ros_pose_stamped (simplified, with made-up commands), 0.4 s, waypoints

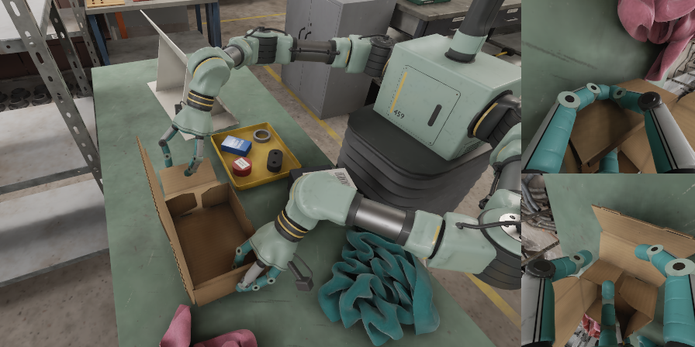R 704 -171 948, 47 21 -86, -83 44 -35, 55, tips 0 -31 147, 39 24 149, -27 15 147. L 697 146 886, 61 1 -79, 67 53 52, 3, tips 0 7 146, 6 -1 145, -14 -6 144. Base. Camera 810 387 1460, -36 -61 -71, -87 49 3
right_pose: {position: {x: 0.7035, y: -0.1707, z: 0.9478}, orientation: {x: -0.527, y: 0.807, z: -0.041, w: 0.265}}
right_gripper: {position: 0.0554}
right_thumb: {thumb_x: 0.0000, thumb_y: -0.0310, thumb_z: 0.1467}
right_index: {index_x: 0.0388, index_y: 0.0235, index_z: 0.1493}
right_middle: {middle_x: -0.0266, middle_y: 0.0155, middle_z: 0.1465}
left_pose: {position: {x: 0.6966, y: 0.1456, z: 0.8855}, orientation: {x: 0.457, y: 0.828, z: 0.160, w: 0.283}}
left_gripper: {position: 0.0027}
left_thumb: {thumb_x: 0.0000, thumb_y: 0.0065, thumb_z: 0.1460}
left_index: {index_x: 0.0057, index_y: -0.0012, index_z: 0.1446}
left_middle: {middle_x: -0.0143, middle_y: -0.0063, middle_z: 0.1443}
base: {forward: 0.0000, left: 0.0000, turn_left: 0.000}

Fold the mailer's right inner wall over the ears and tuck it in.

right_pose: {position: {x: 0.6964, y: -0.1894, z: 0.9533}, orientation: {x: -0.462, y: 0.841, z: -0.051, w: 0.277}}
right_gripper: {position: 0.0506}
right_thumb: {thumb_x: 0.0000, thumb_y: -0.0330, thumb_z: 0.1467}
right_index: {index_x: 0.0288, index_y: 0.0165, index_z: 0.1474}
right_middle: {middle_x: -0.0286, middle_y: 0.0165, middle_z: 0.1465}
left_pose: {position: {x: 0.6960, y: 0.1443, z: 0.8754}, orientation: {x: 0.458, y: 0.830, z: 0.158, w: 0.277}}
left_gripper: {position: 0.0185}
left_thumb: {thumb_x: 0.0000, thumb_y: -0.0157, thumb_z: 0.1315}
left_index: {index_x: -0.0191, index_y: 0.0111, index_z: 0.1240}
left_middle: {middle_x: 0.0121, middle_y: 0.0066, middle_z: 0.1271}
base: {forward: 0.0001, left: 0.0000, turn_left: -0.001}
